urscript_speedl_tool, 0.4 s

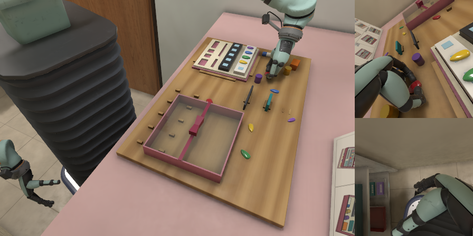R -427 704 312, 88 47 -3, -44 80 -41, 81, tips 13 -10 103, 18 89 104, 3 90 105. L 275 439 577, -19 98 6, 23 -1 97, 7, tips 15 -25 91, 16 -51 92, 5 -38 53. Base. Camera 1255, -2 74 67, 100 2 0

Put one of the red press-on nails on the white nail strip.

speedl(in_tool([0.000, 0.000, 0.000, 0.00, 0.00, 0.00]), a=5) # right
rq_move(0) # right
set_thumb([0.000, 0.000, 0.000]) # right
set_index([0.000, 0.000, 0.000]) # right
set_middle([0.000, 0.000, 0.000]) # right
speedl(in_tool([0.002, -0.001, -0.010, 0.00, 0.00, 0.00]), a=5) # left
rq_move(255) # left
set_thumb([0.000, 0.000, 0.000]) # left
set_index([0.000, 0.000, 0.000]) # left
set_middle([0.000, 0.000, 0.000]) # left
set_base([0.000, 0.000, 0.000])
